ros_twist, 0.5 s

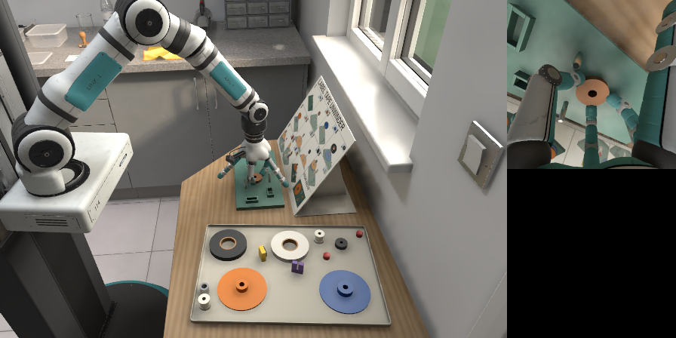R 516 304 31, 0 0 -100, 17 99 0, 43, tips 0 -28 146, 109 -35 133, 18 25 146, -18 24 146, -109 -35 133. Base. Camera 590 -693 820, -6 79 -60, 100 6 -2

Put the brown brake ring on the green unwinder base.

twist: {linear: {x: 0.000, y: 0.003, z: 0.100}, angular: {x: 0.00, y: 0.00, z: 0.00}}
gripper: {position: 0.028}
thumb: {thumb_x: 0.000, thumb_y: 0.000, thumb_z: 0.000}
index: {index_x: -0.012, index_y: 0.003, index_z: 0.008}
middle: {middle_x: 0.000, middle_y: 0.000, middle_z: 0.000}
ring: {ring_x: 0.003, ring_y: 0.000, ring_z: -0.001}
little: {little_x: 0.010, little_y: 0.003, little_z: 0.008}
cmd_vel: {linear: {x: 0.000, y: 0.000}, angular: {z: 0.000}}
